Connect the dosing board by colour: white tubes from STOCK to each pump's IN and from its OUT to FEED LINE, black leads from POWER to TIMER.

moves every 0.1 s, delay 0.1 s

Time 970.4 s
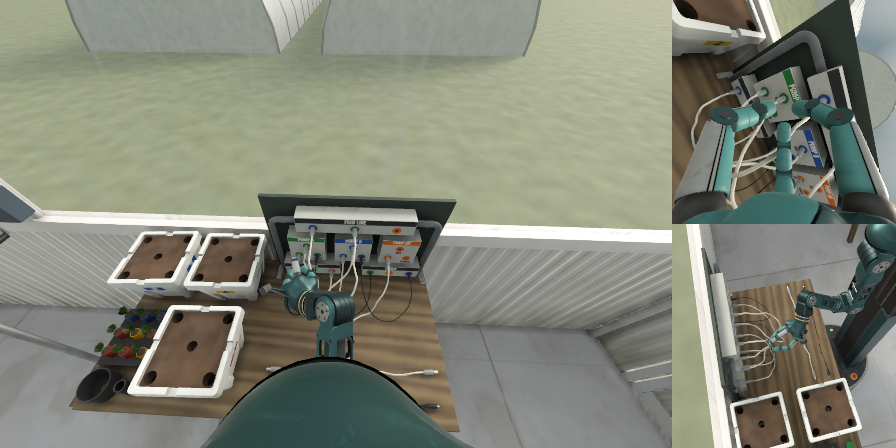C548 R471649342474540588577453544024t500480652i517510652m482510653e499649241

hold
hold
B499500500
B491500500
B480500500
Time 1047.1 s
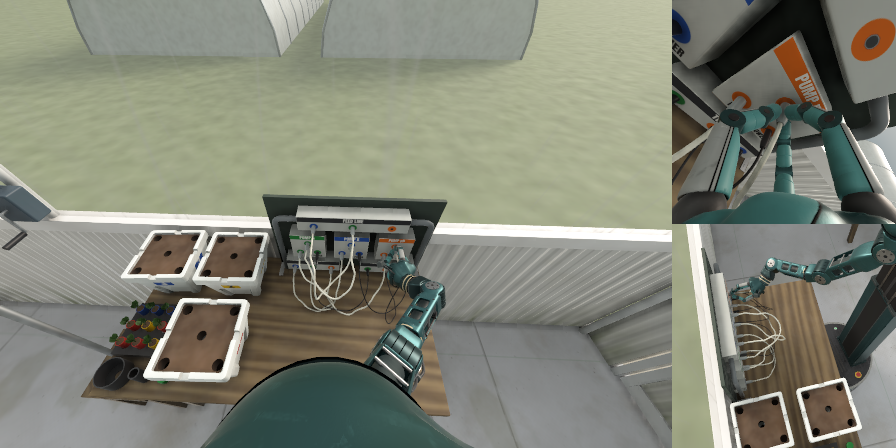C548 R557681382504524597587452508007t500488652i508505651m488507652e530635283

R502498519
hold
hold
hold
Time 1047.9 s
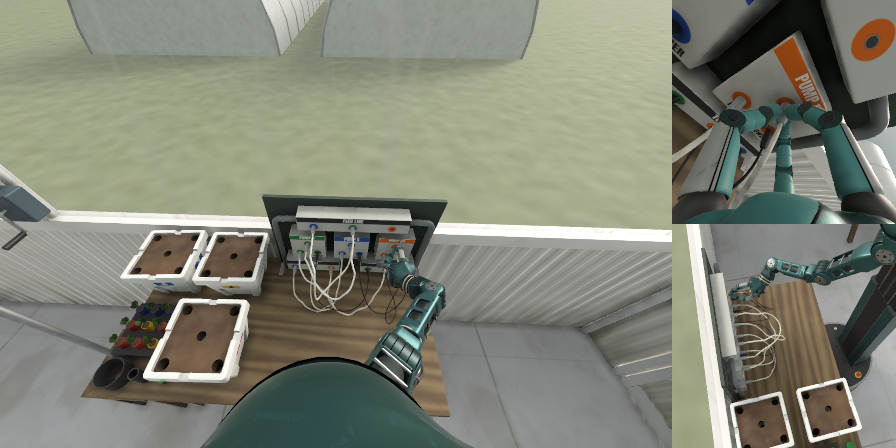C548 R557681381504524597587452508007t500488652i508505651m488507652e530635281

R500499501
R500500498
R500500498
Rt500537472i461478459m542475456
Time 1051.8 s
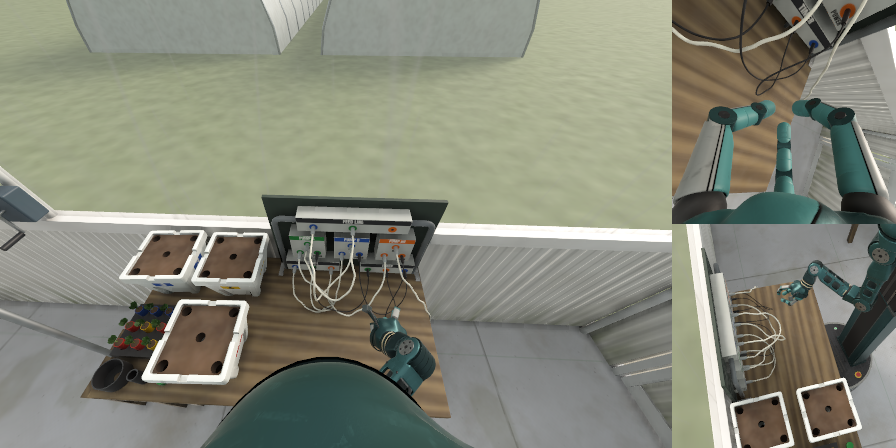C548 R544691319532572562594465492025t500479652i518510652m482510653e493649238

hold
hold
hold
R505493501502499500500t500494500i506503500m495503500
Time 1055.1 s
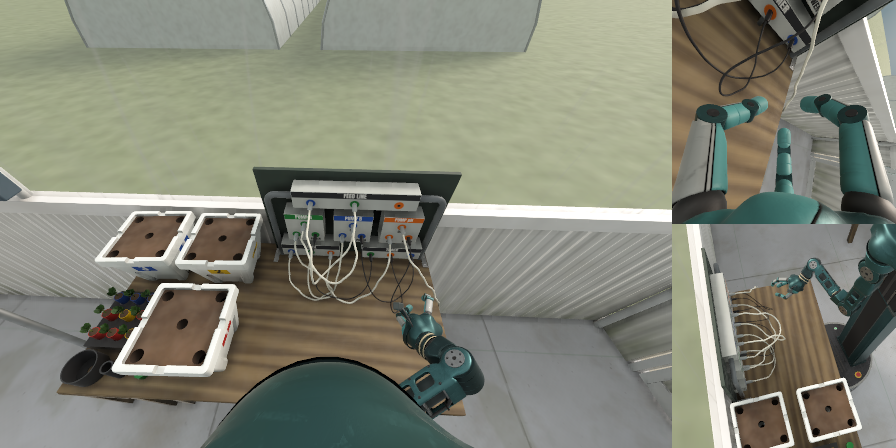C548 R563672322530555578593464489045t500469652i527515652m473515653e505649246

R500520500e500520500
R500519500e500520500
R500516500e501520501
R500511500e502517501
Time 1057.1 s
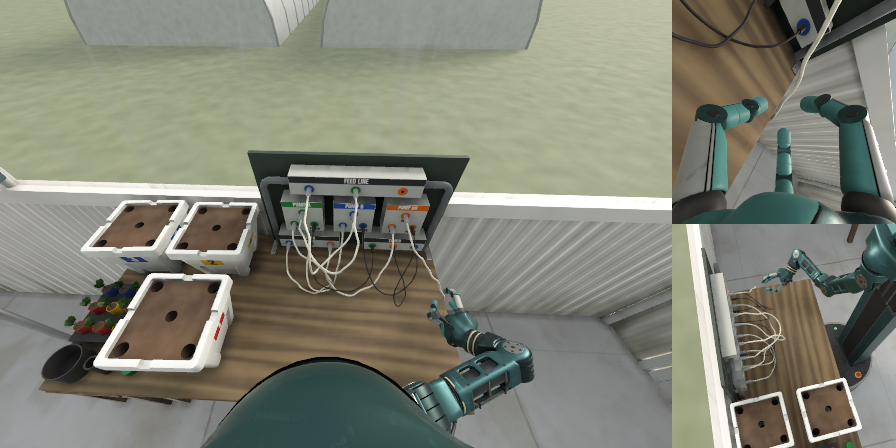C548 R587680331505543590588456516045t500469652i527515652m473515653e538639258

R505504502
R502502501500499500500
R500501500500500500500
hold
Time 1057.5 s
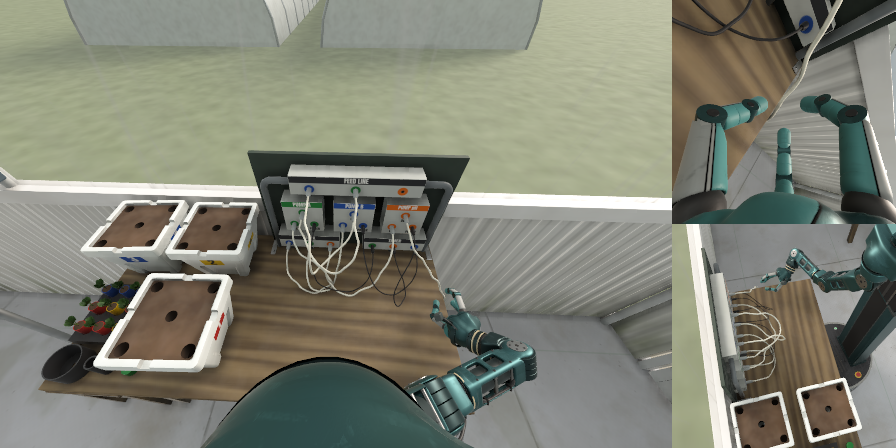C548 R589682332503542591588455518045t500469652i527515652m473515653e543635260

R500500500
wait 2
R500504508
R500508516
R501509519
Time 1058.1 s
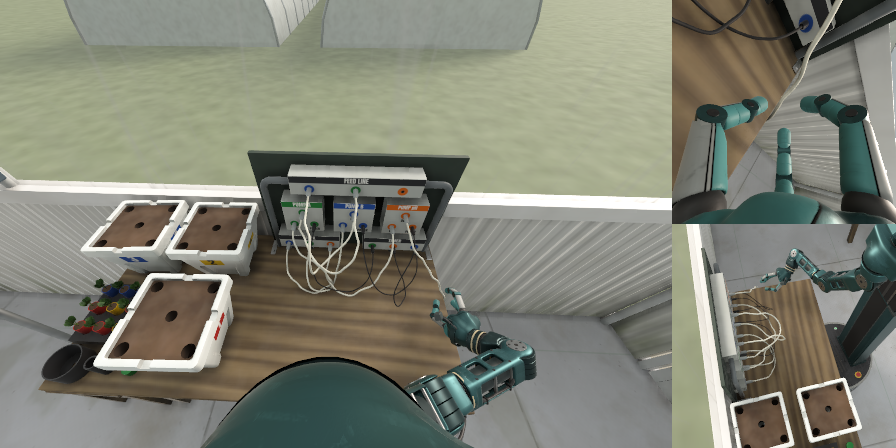C548 R589682334503542591588455518045t500469652i527515652m473515653e543635261

R501509519
R501508518
R501507516
R500504510
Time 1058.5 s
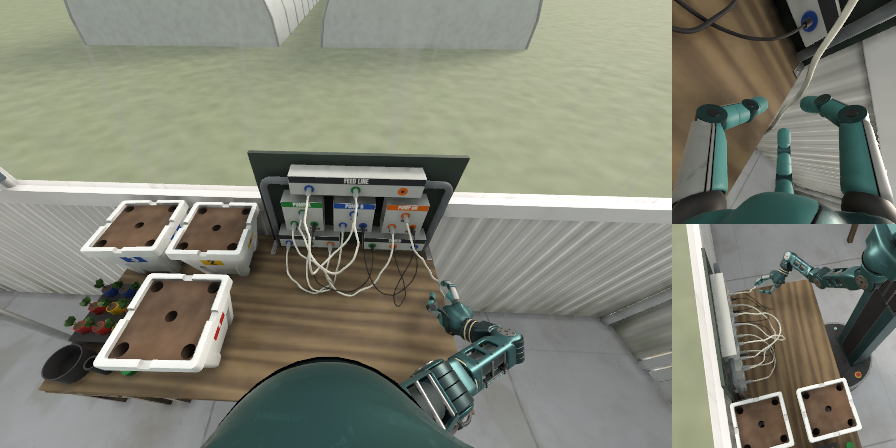C548 R590686342503542591588455517045t500469652i527515652m473515653e548630266

R500502504
hold
hold
hold
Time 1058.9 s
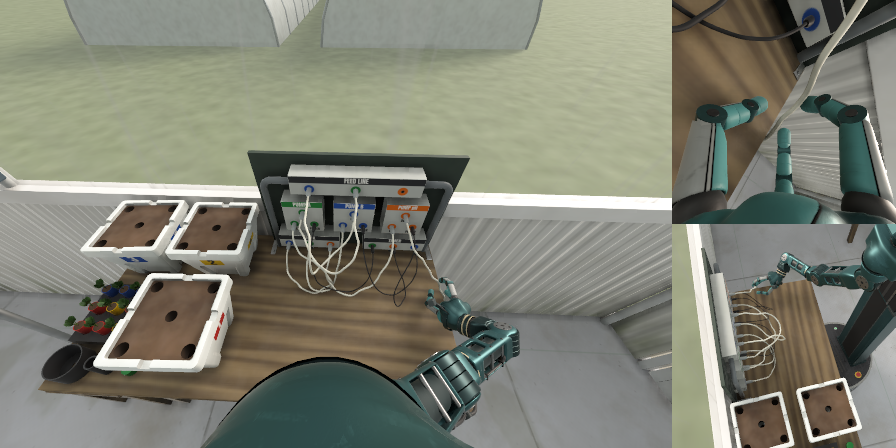C548 R590687345504542591587455517045t500469652i527515652m473515653e550628269

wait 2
Rt500504500i496498500m505497500
hold
Rt500504500i496498500
Rt500504500i496498500m505497500
Rt500504500i496498500m505497500
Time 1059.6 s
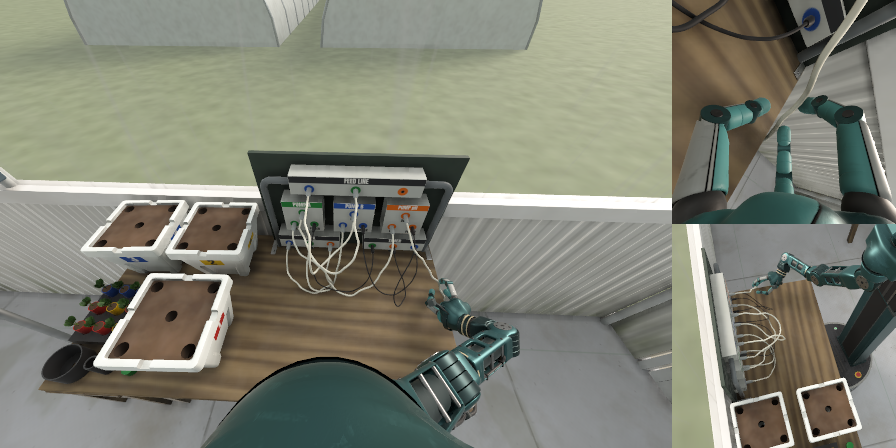C548 R590687345503542591587455518038t500473652i524514652m477513653e550628269

Rt500504500i496498500
Rt500504500i496498500m505497500
Rt500504500i496498500m505497500
Rt500504500i496498500
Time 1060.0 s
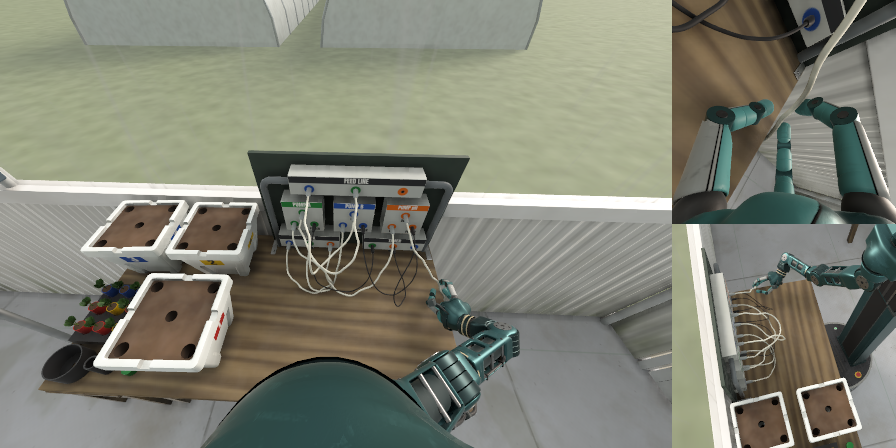C548 R590688345503542591588455518027t500478652i519511652m482510653e550628269

Rt500504500i496498500m505497499
Rt500504500i496498500m505497499
Rt500504500i496498500m505497500
Rt500504500i496498500m504498500
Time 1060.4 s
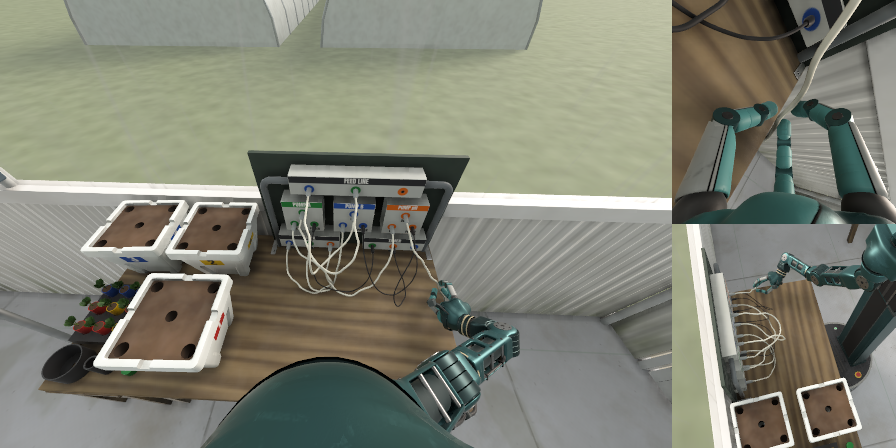C548 R590688345503542591588455518016t500483652i515509652m488507652e550628269

Rt500504500i496498500m504498500
Rt500504500i496497500m505497500
Rt500504500i496497500
Rt500505500i495497500m506496499
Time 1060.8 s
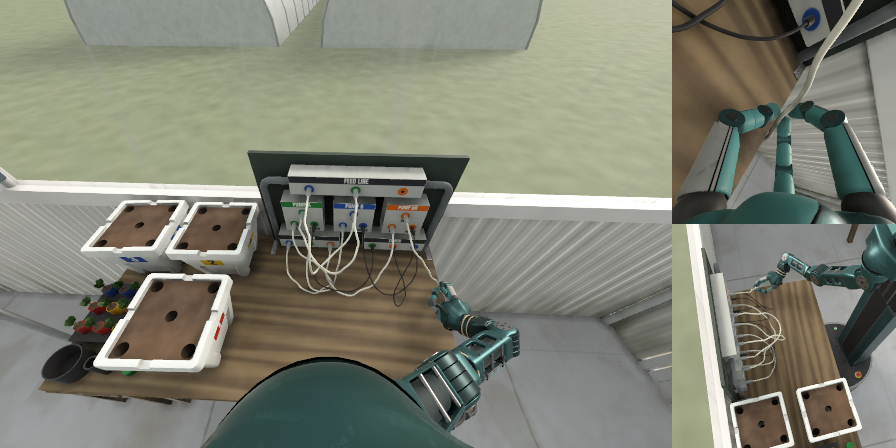C548 R590687345503542591587455518008t500486653i511506653m490506654e550628269

Rt500506499i495497499m508495498
Rt500501499i494496499m504498498
Ri493496499
Ri493496499
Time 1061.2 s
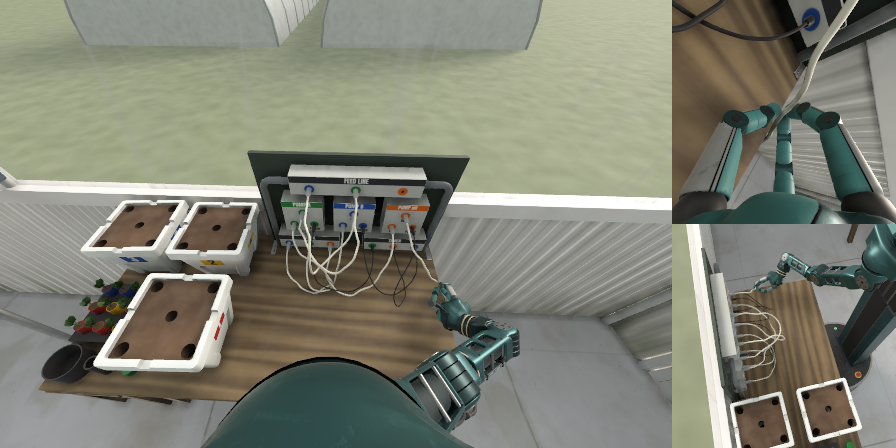C548 R590687345504542591587455518005t500487654i509505654m491505655e550628269

Ri493496499
Rt500509496i491495493m512493493
Rt500515493i484491488m520489488
Rt500519490i479488482m525485482
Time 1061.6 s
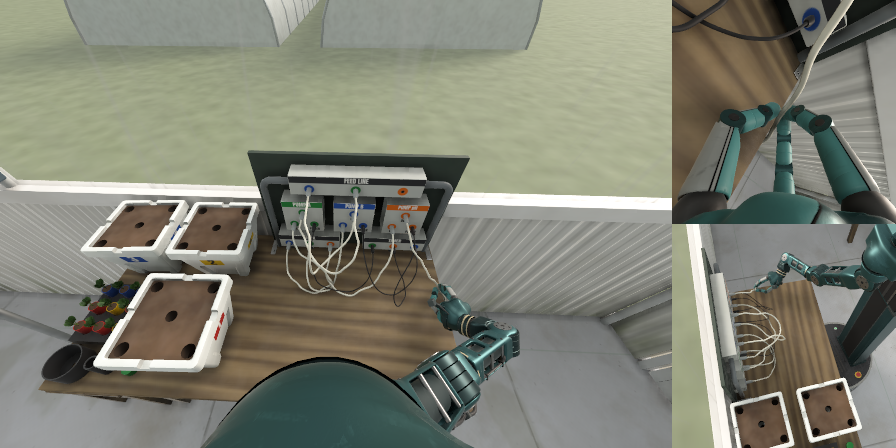C548 R590688345504542591587455518002t500486653i504502654m492505654e550628269

Ri480488484
Rm524486483
hold
hold
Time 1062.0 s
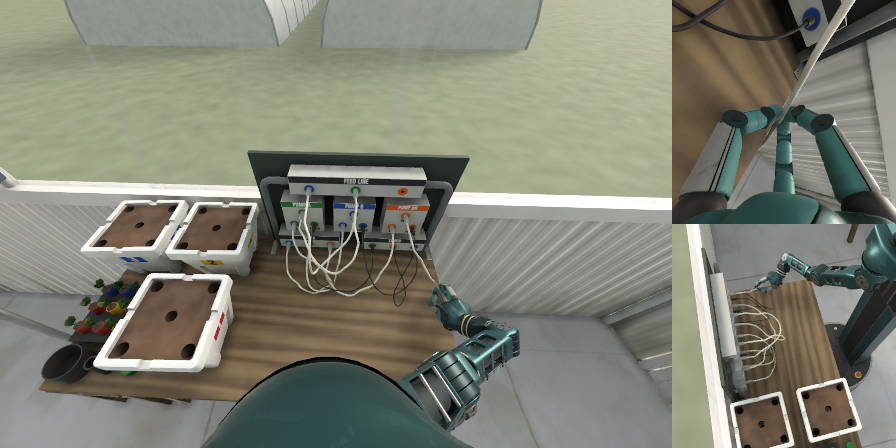C548 R590688345504542591587455518000t500490652i503502652m493504654e550628269

hold
hold
R503492494500502500500
R506484486500504500500
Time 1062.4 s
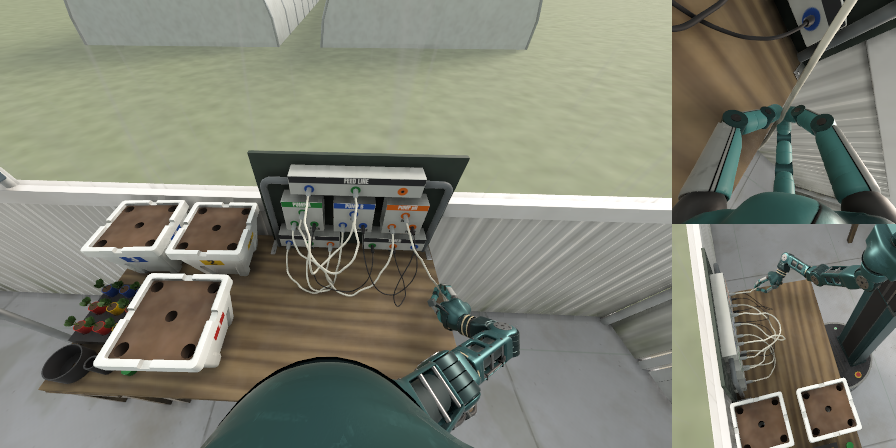C548 R590687345504542591587455518000t500490652i503502652m493504654e550628269

R506481482500504500500
R506480483500504500500
R507480484501505500500
R507481484501505500500
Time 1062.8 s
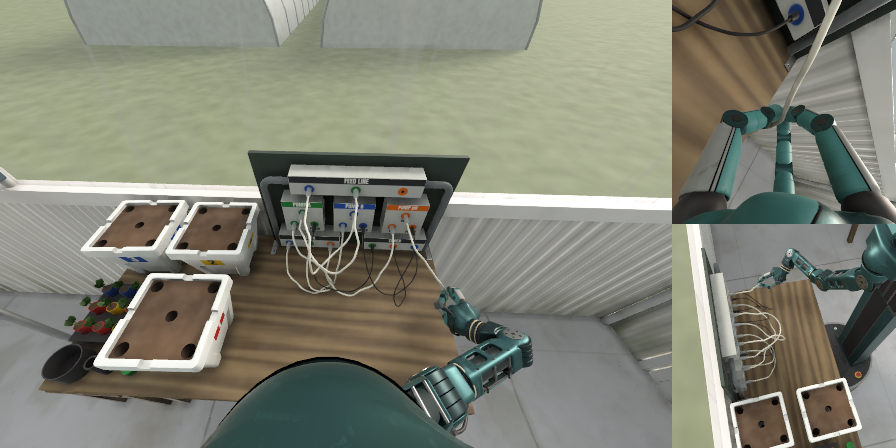C548 R593680338509543590588455512000t500490652i503502652m493504654e544634263

R507482483500504500500
R507481484500504500500
R507481484500505500500
R506482484501504500500
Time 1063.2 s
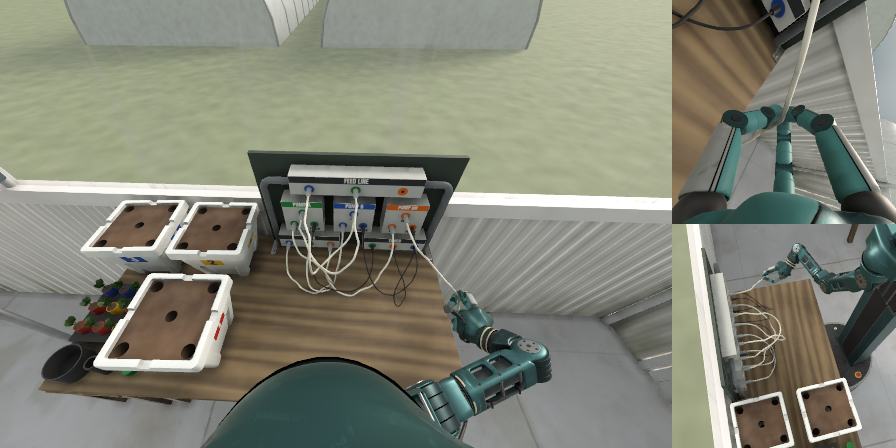C548 R596671330515542589589455506000t500490652i503502652m493504654e541637258

R503483483502504499500
R500484483503505499500
R499485483504505499500
R500484483504504499500
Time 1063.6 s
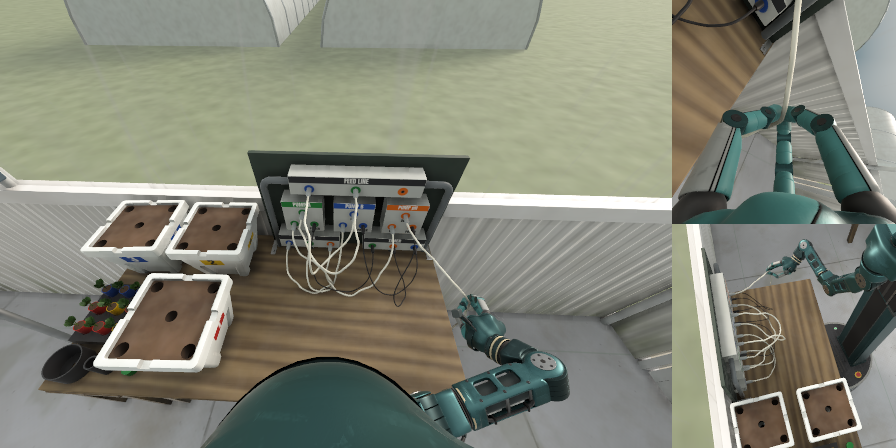C548 R598664323522540589589454499000t500490652i503502652m493504654e537639254

R500484482504504499500
R500485481504505499500
R501486480504505499500
R503486479504505499500
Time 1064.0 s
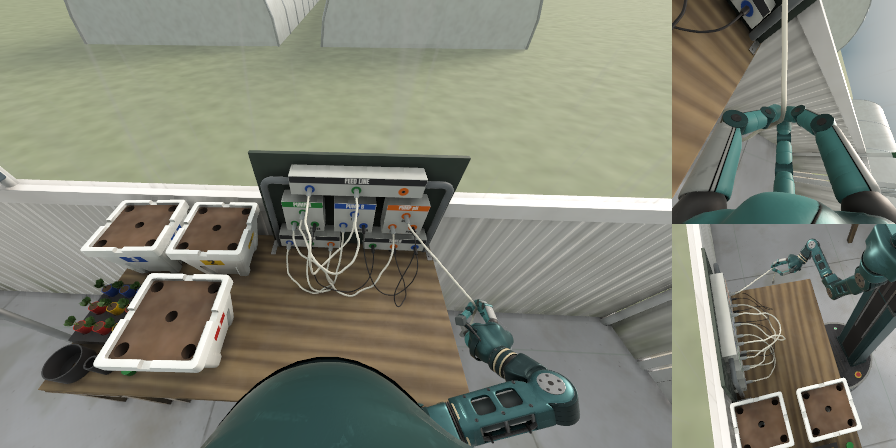C548 R597656316528534590588453490000t500490652i503502652m493504654e533642249

R505486476503506499500
R506486474503506499500
R505486474504505499500
R505487476503505499500
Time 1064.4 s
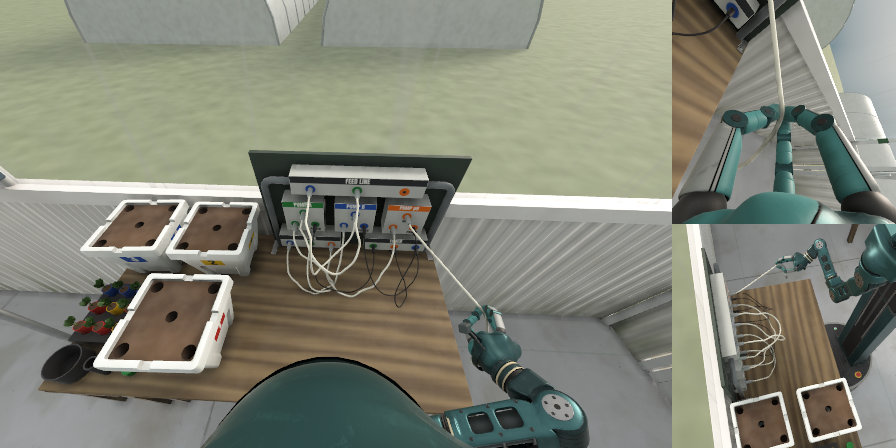C548 R597649309535529589586452482000t500489653i504502652m493504654e530644246

R503491484
R501497495501501500500
R500499501
hold
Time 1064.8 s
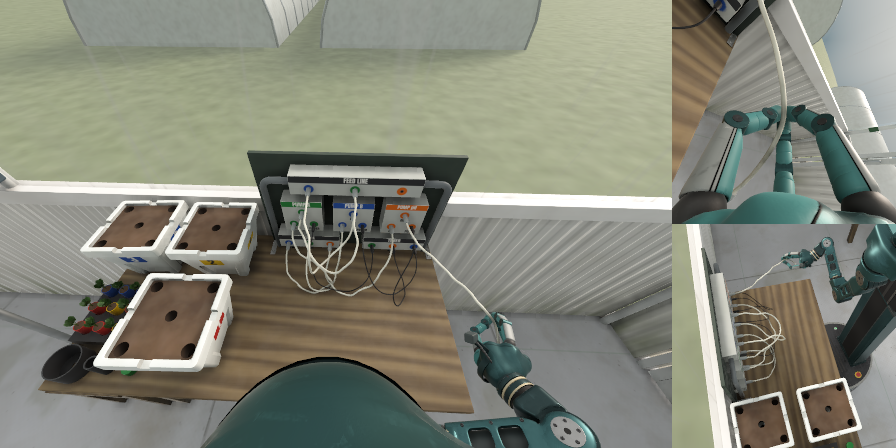C548 R597645304540526588584452476000t500492651i504502652m494504654e527645245

hold
R500500500
hold
R500500500
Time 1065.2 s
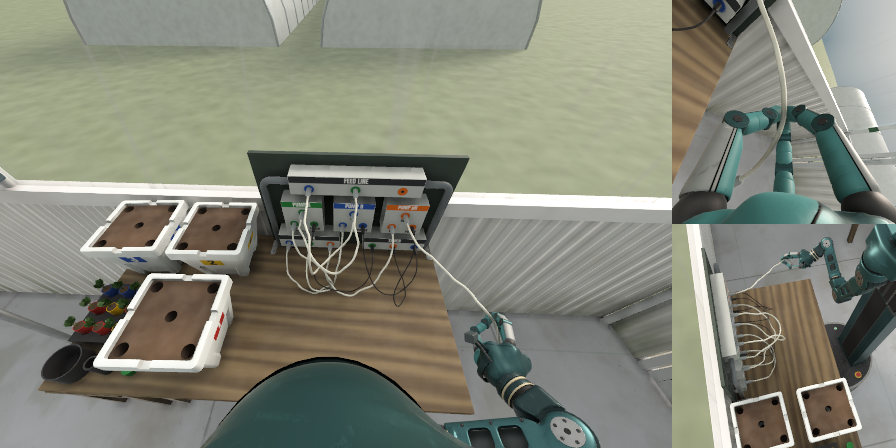C548 R597645304540526588584452476000t500492651i504502652m494504654e527645245

hold
hold
hold
hold
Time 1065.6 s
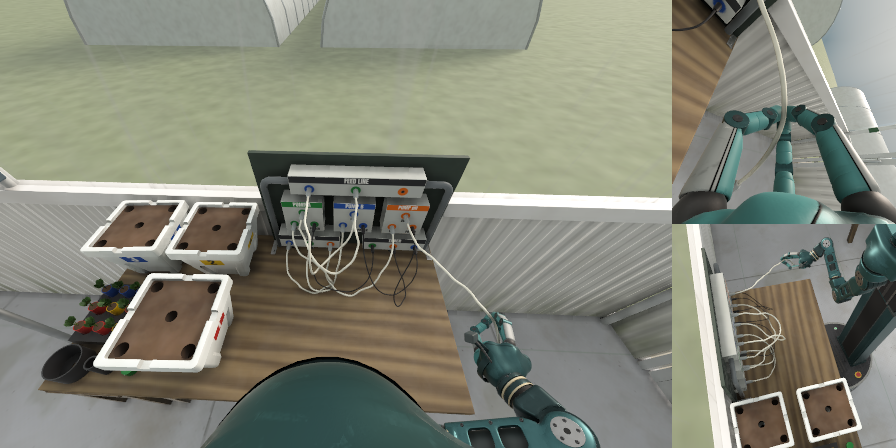C548 R597645304539526588584452476000t500492651i504502652m494504654e527644245

hold
hold
hold
hold
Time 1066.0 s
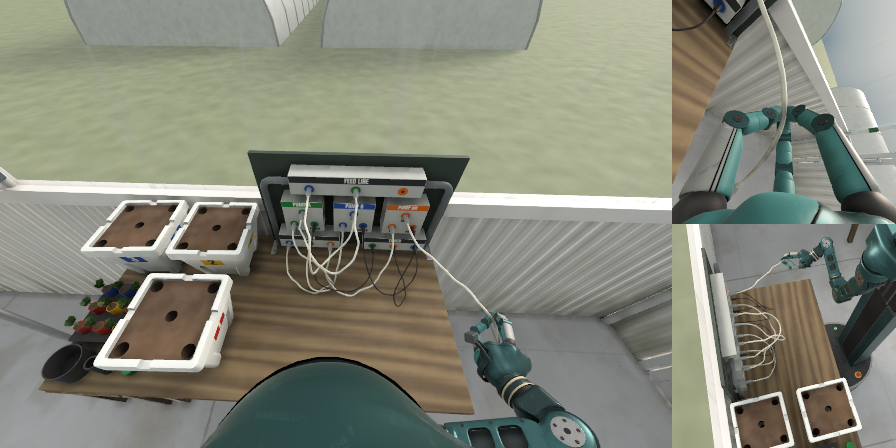C548 R597645304539526588584452476000t500492651i504502652m494504654e527644245

hold
hold
R499499500500500499500
R492498504497498496500
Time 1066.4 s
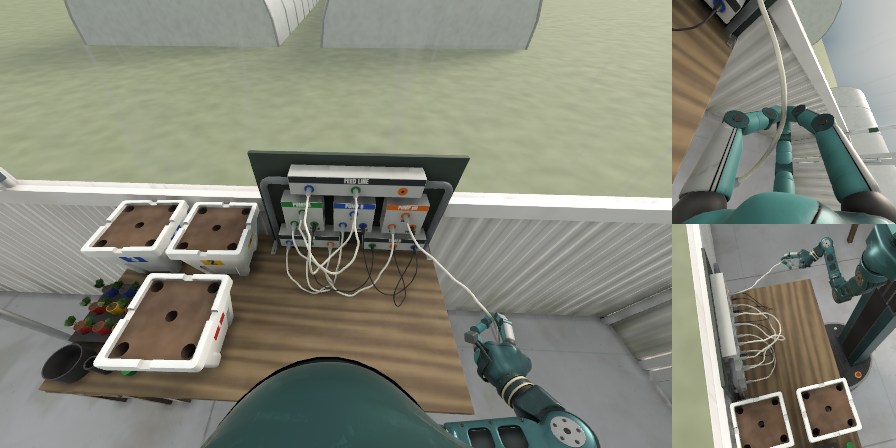C548 R597645304539526588584452476000t500492651i504502652m494504654e527644245

R486497509494496493500
R488497509494497494500
R494499504497499497500
R498500501
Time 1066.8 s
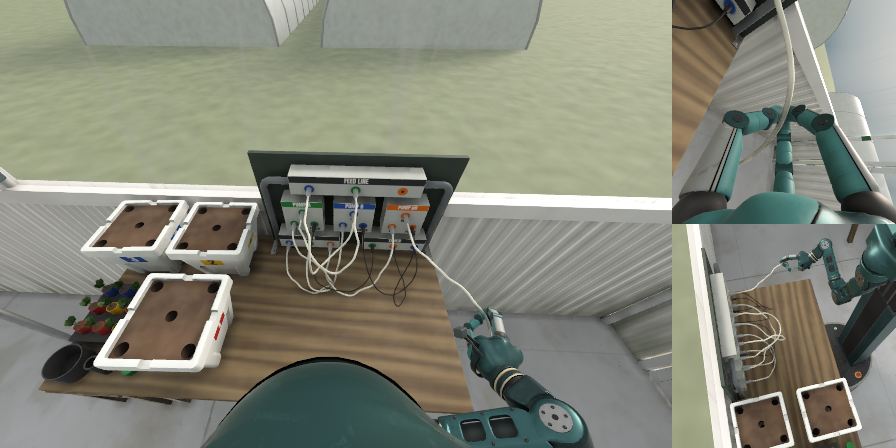C548 R593644307538529588581444483000t500492651i504502652m494504654e525645246

hold
hold
hold
hold
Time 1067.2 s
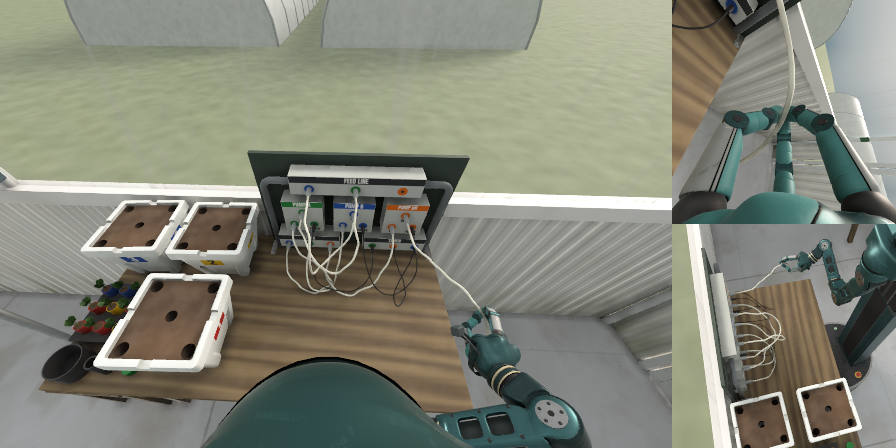C548 R592644307538529588581443483000t500492651i504502652m494504654e525645246

hold
hold
hold
hold
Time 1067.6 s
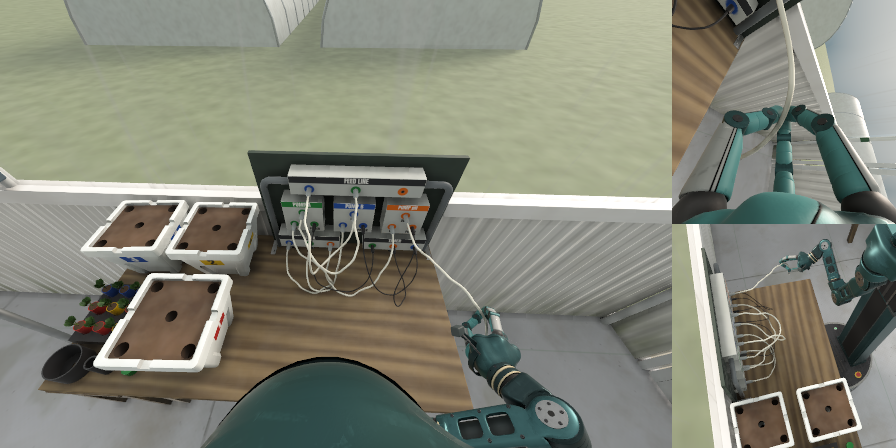C548 R592644307538529588581443483000t500492651i504502652m494504654e525645246

hold
hold
hold
R494500506498500496500
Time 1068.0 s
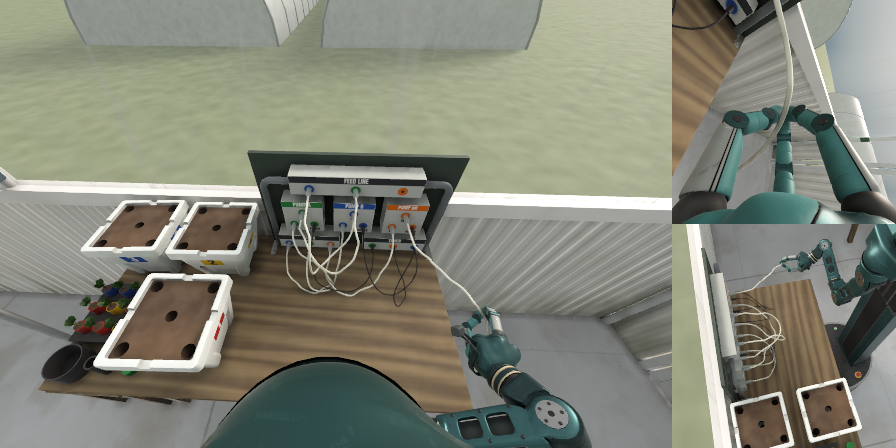C548 R592644307538529588581443483000t500492651i504502652m494504654e525645246

R487499513496500493500
R484499516496501492500
R484499515496501492500
R485499515496500492500
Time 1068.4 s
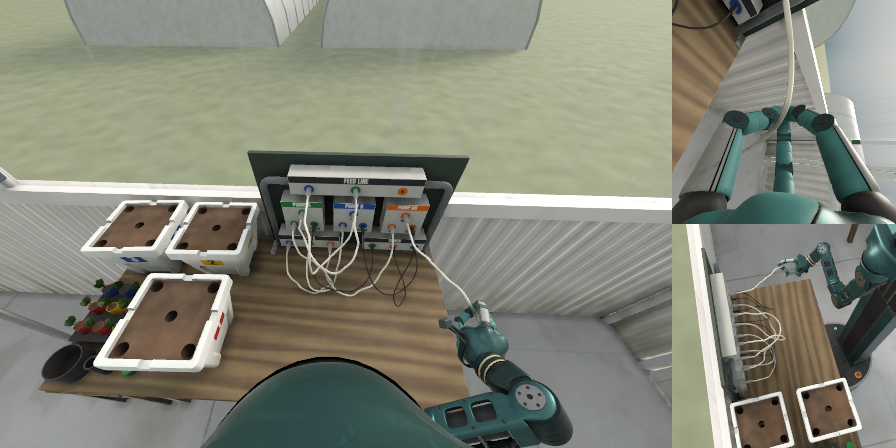C548 R588644311542529586576436485000t500492651i504502652m494504654e520647247

R485499515496500492500
R483501514494498492500
R480503514492496491500
R479504513491496491500
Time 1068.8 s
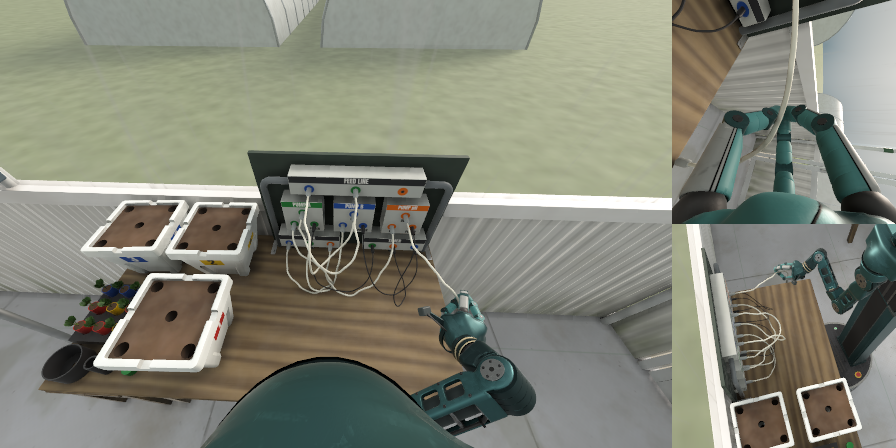C548 R581644318545530584567426491000t500492651i504502652m494504654e514648249

R479504513491495491500
R480504514491495491500
R480504514491495491500
R480503513492495491500
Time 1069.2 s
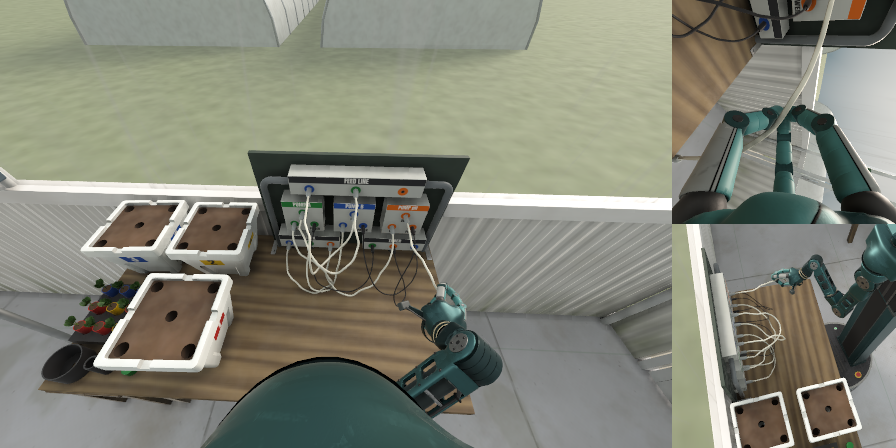C548 R572646324544536583556417506000t500492651i504502652m494504654e510648250

R482503512493496492500
R488502508495498495500
R495501503498499498500
hold
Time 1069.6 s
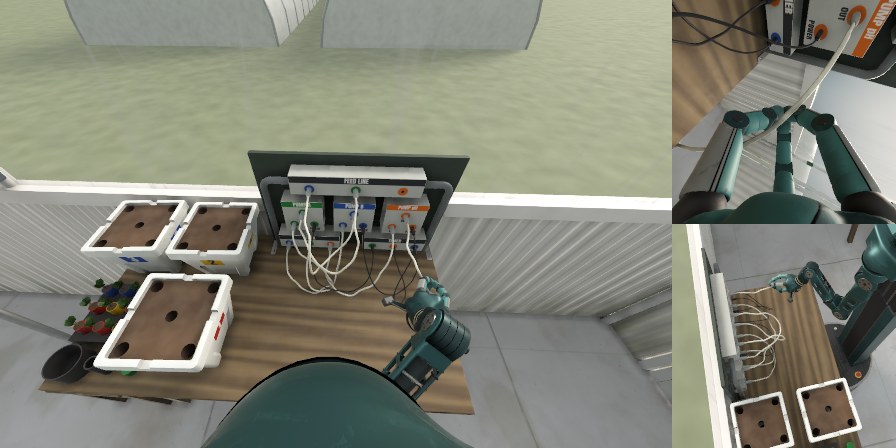C548 R565648328543539581545413518000t500492651i504502652m494504654e507649250

hold
hold
hold
hold
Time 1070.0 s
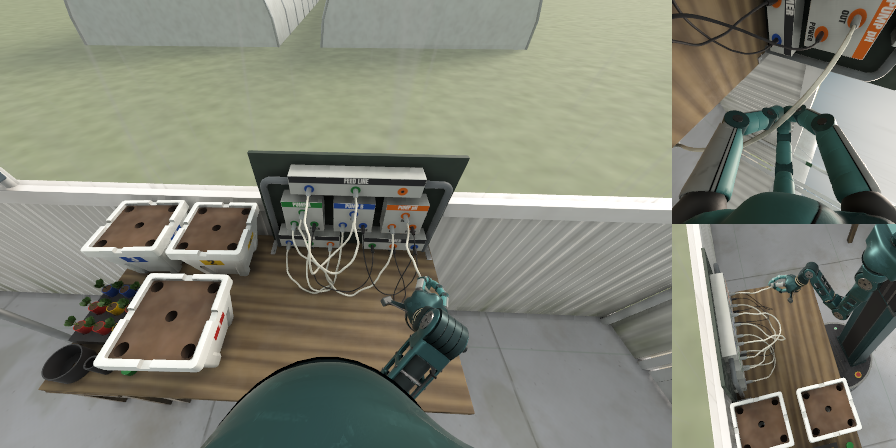C548 R565648329543539581545413518000t500492651i504502652m494504654e507649250

R492502499501500505500
R484504497502501510500
R480505496503502512500
R480505496503501513500
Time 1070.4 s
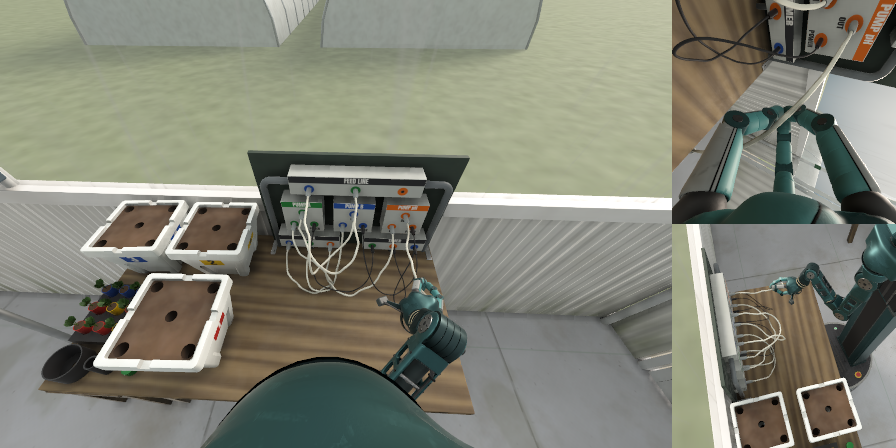C548 R560649328540542582554417516000t500492651i504502652m494504654e506649249

R481505496503501513500
R482505497503501512500
R481506497504501512500
R481506496504501512500
